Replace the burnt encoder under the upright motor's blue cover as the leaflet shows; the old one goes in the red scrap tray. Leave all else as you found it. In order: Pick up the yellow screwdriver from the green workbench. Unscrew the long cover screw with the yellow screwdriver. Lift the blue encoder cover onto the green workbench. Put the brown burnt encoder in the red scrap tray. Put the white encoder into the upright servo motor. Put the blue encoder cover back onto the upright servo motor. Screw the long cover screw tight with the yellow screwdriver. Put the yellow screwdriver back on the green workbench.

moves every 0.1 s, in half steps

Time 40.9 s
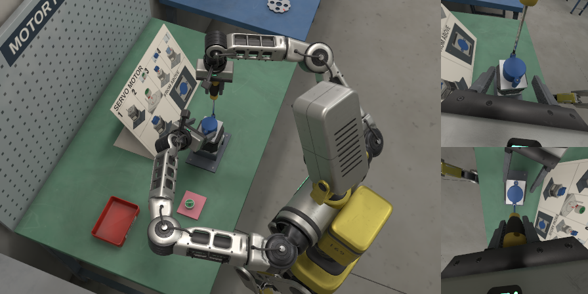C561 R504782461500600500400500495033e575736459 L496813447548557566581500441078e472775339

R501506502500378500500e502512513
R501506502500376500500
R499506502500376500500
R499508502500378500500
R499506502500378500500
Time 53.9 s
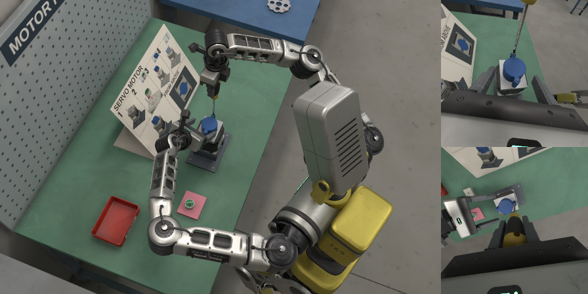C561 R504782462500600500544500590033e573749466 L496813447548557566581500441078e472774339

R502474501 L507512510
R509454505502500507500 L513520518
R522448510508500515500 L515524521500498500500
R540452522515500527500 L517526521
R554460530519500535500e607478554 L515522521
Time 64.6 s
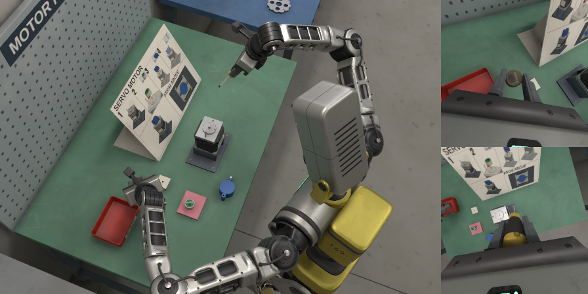C561 R520765470464591521544497590033e603744479 L439827400462571560585500553033e478769300

L411534412498442499500
L416538416498446499500e502516492
L432542431499456502500e501510498
L454548451499470502500
L476542474500484500500
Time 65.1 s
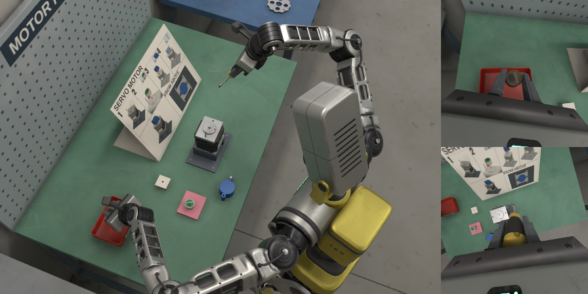C561 R520765470464591521544497590033e603744479 L419838381440571538555501584033e479774297

L492532491
L498518499
L501508502
L502502501
hold
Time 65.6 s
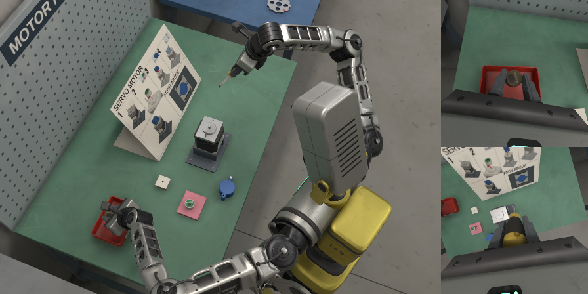C561 R520765470464591521544497590033e603744479 L418842380440571537553501585033e478775299

L500500500
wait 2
L500518500
L500538500500498500500
L500554500
L500558500
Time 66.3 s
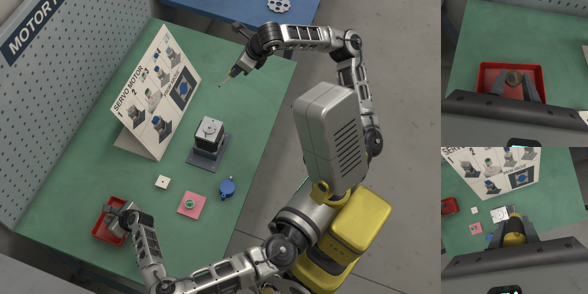C561 R520765470464591521544497590033e603744479 L418849380440571536552501585033e477778301

L500548500
L500530500
L501512498
L502504499e499496502
L502504499500500500500e499496502
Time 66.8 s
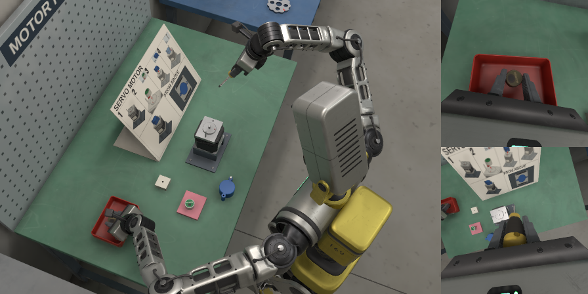C561 R520765470464591521544497590033e603744479 L418856380439571536552501585033e476781303

hold
hold
L500504500498500499513
hold
L500502500500500500500
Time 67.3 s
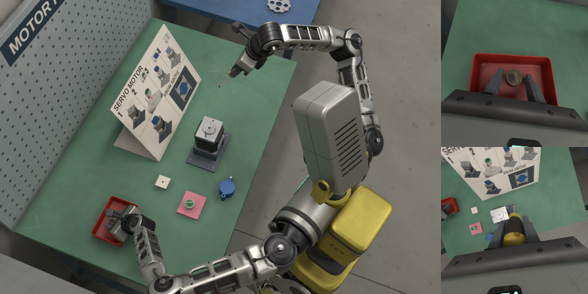C561 R520765470464591521544497590033e603744479 L418857380439571536552501585046e476781303

L500498500
L500496500
L500480500
L500460500
L506440502500498500500
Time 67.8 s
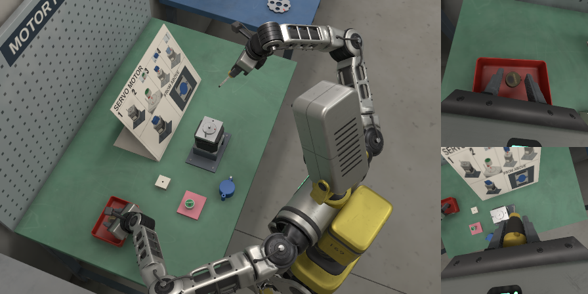C561 R520765470464591521544497590033e603744479 L418851380439571536552501586046e477779302

L517432505501494498503
L547448511500488494500e504478495
L574472517498482491500e498482508
L596490521496476491500
L607498524497472489504
